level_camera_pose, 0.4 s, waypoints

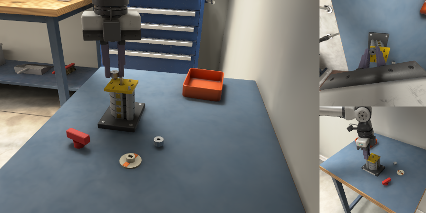R -91 221 539, 0 100 0, 99 0 15, 18. Camera 322, 2 49 87, 100 -3 0
R477555385500600500599500515018

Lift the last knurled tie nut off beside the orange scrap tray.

R477556385500600500598500518033
